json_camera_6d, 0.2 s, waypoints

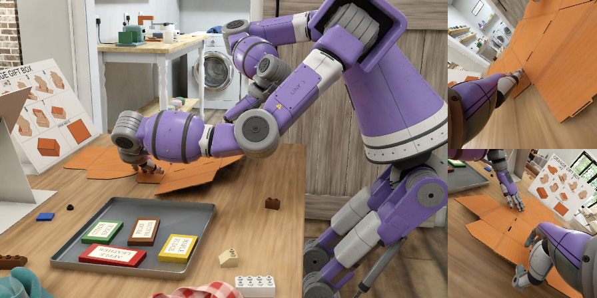R 45 -14 1413, 9 96 28, -99 5 13, 27, tips 16 18 107, 16 76 108, 6 43 74, -10 40 66. L -220 111 1311, -16 93 32, -10 31 -95, 29, tips 55 -104 74, 26 -143 97, 3 -153 102, -18 -145 98. Base. Camera 1248, 1 -96 -29
{"right": {"position": [0.045, -0.014, 1.413], "rotation": [-0.110, 0.285, -0.952, -0.990, 0.052, 0.130], "gripper": 0.027, "thumb": [0.016, 0.018, 0.107], "index": [0.016, 0.076, 0.108], "middle": [0.006, 0.043, 0.074], "ring": [-0.010, 0.040, 0.066]}, "left": {"position": [-0.220, 0.111, 1.311], "rotation": [0.982, 0.185, -0.042, -0.098, 0.309, -0.946], "gripper": 0.029, "thumb": [0.055, -0.104, 0.074], "index": [0.026, -0.143, 0.097], "middle": [0.003, -0.153, 0.102], "ring": [-0.018, -0.145, 0.098]}, "base": [0.000, 0.000, 0.000]}

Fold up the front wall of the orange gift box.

{"right": {"position": [0.020, -0.046, 1.406], "rotation": [-0.117, 0.288, -0.950, -0.976, 0.146, 0.165], "gripper": 0.012, "thumb": [0.016, 0.023, 0.103], "index": [0.016, 0.076, 0.107], "middle": [0.006, 0.043, 0.074], "ring": [-0.010, 0.040, 0.067]}, "left": {"position": [-0.216, 0.126, 1.312], "rotation": [0.981, 0.176, -0.079, -0.119, 0.231, -0.965], "gripper": 0.014, "thumb": [0.055, -0.104, 0.074], "index": [0.027, -0.138, 0.104], "middle": [0.014, -0.136, 0.117], "ring": [-0.018, -0.144, 0.098]}, "base": [0.000, 0.000, 0.000]}
